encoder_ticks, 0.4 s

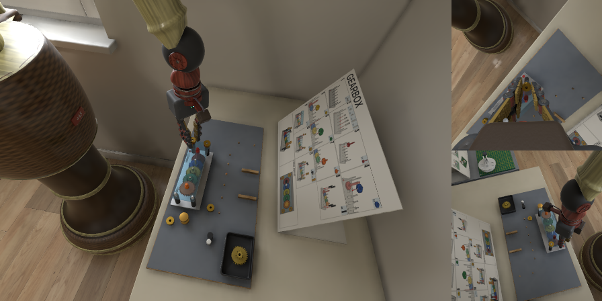R joints 3 25 42 89 1 25 -133, 559 -28 97, 0 0 -100, 77 63 0, 20. Torso joints 351. Base. Camera 661 -419 606, 0 57 -82, 99 8 6
2085,2330,2524,3058,2055,2328,532,20,351,0,0,2048

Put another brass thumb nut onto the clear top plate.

2085,2331,2522,3058,2048,2331,1167,16,351,0,0,2048
